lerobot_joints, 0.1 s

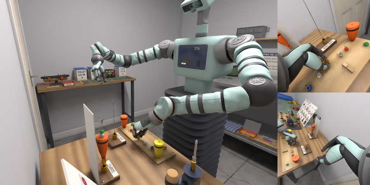R joints 54 51 -30 84 116 -85 29, 541 -185 249, -24 35 -91, 82 57 0, 12, tips 13 22 104, 13 57 106, 5 37 63. L joints 55 44 -76 96 47 -44 86, 480 55 32, -9 -34 -94, -97 26 0, 4, tips 13 -27 104, 13 -51 105, 6 -37 60. Torso joints 346. Base. Camera 812 530 407, -55 -79 -28, -82 57 1
{"right_j1.pos": 53.7, "right_j2.pos": 51.2, "right_j3.pos": -30.3, "right_j4.pos": 84.0, "right_j5.pos": 115.7, "right_j6.pos": -85.2, "right_j7.pos": 29.3, "right_grip.pos": 15, "right_thumb_x.pos": 12.7, "right_thumb_y.pos": 21.9, "right_thumb_z.pos": 104.4, "right_index_x.pos": 12.6, "right_index_y.pos": 57.0, "right_index_z.pos": 105.6, "right_middle_x.pos": 5.1, "right_middle_y.pos": 36.7, "right_middle_z.pos": 62.8, "left_j1.pos": 54.5, "left_j2.pos": 43.5, "left_j3.pos": -76.1, "left_j4.pos": 96.4, "left_j5.pos": 47.1, "left_j6.pos": -44.3, "left_j7.pos": 85.7, "left_grip.pos": 5, "left_thumb_x.pos": 12.7, "left_thumb_y.pos": -27.3, "left_thumb_z.pos": 104.2, "left_index_x.pos": 13.2, "left_index_y.pos": -50.7, "left_index_z.pos": 105.2, "left_middle_x.pos": 5.6, "left_middle_y.pos": -36.8, "left_middle_z.pos": 59.6, "t1.pos": 346.3, "forward.pos": 0.0, "left.pos": 0.0, "turn_left.pos": 0.0}

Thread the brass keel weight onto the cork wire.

{"right_j1.pos": 53.7, "right_j2.pos": 51.2, "right_j3.pos": -30.3, "right_j4.pos": 84.0, "right_j5.pos": 115.7, "right_j6.pos": -85.2, "right_j7.pos": 29.2, "right_grip.pos": 15, "right_thumb_x.pos": 12.5, "right_thumb_y.pos": 21.6, "right_thumb_z.pos": 104.4, "right_index_x.pos": 12.9, "right_index_y.pos": 56.7, "right_index_z.pos": 104.9, "right_middle_x.pos": 5.1, "right_middle_y.pos": 36.7, "right_middle_z.pos": 62.9, "left_j1.pos": 56.6, "left_j2.pos": 44.8, "left_j3.pos": -75.6, "left_j4.pos": 98.8, "left_j5.pos": 50.2, "left_j6.pos": -46.7, "left_j7.pos": 86.3, "left_grip.pos": 0, "left_thumb_x.pos": 12.8, "left_thumb_y.pos": -33.0, "left_thumb_z.pos": 103.4, "left_index_x.pos": 14.0, "left_index_y.pos": -44.9, "left_index_z.pos": 104.3, "left_middle_x.pos": 5.6, "left_middle_y.pos": -36.8, "left_middle_z.pos": 56.5, "t1.pos": 346.4, "forward.pos": 0.1, "left.pos": -0.2, "turn_left.pos": 0.0}
